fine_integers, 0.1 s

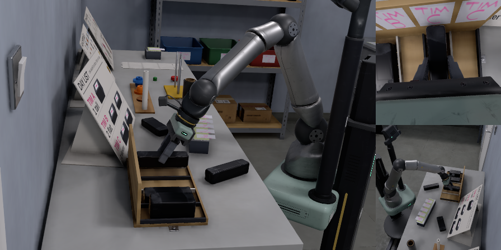R 346 487 871, 37 31 -88, 64 -77 0, 38. Base. Camera -316 1559 1472, 44 -82 -37, -86 -50 8
34563,48700,87139,-27170,-9915,-6942,3822,0,0,0

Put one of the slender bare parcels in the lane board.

34561,48703,86138,-27167,-9913,-6938,2822,-1,-1,-2
